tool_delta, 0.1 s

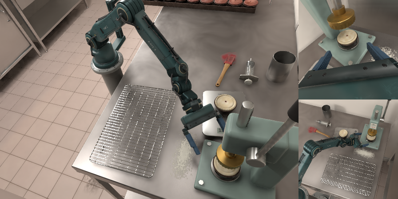R 111 664 319, 37 45 -81, -91 0 -42, 110. Camera 736, -12 78 62, 99 15 0

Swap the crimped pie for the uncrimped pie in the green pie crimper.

R500500453500500500500
